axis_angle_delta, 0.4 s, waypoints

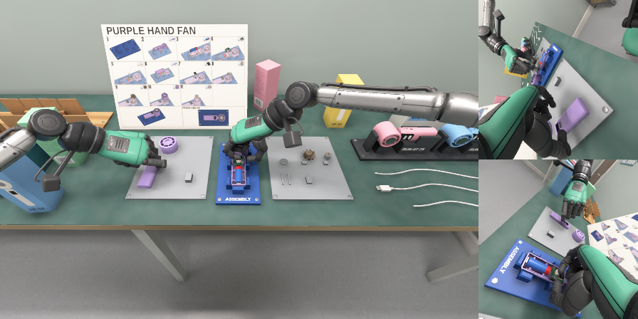R 516 -11 41, 1 4 -100, 14 99 4, 5, tips 18 32 107, 18 60 107, 7 43 74, -10 40 66, -22 39 59. L 510 238 23, 39 -7 -92, 8 100 -4, 28, tips 16 -17 107, 16 -77 107, 6 -43 74, -10 -40 66, -21 -39 59. Base. Head 0 39. Camera 154 0 451, 66 0 -75, 0 -100 0

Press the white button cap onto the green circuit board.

right position: 2.2 -3.5 1.5; rotation: -0.58 0.22 0.78 1.4; gripper: 1.9; thumb: -0.1 -0.7 0.0; index: -0.2 1.4 0.3; middle: 0.0 0.0 -0.1; ring: 0.0 0.0 -0.1; little: 0.0 0.0 0.0
left position: 0.3 0.1 -2.1; rotation: 0.58 0.01 0.81 0.9; gripper: 2.2; thumb: 0.0 -0.5 -0.1; index: 0.0 0.4 0.0; middle: 0.0 0.0 0.0; ring: 0.0 0.0 0.0; little: 0.0 0.0 0.0
base: 0.0 0.0 0.0
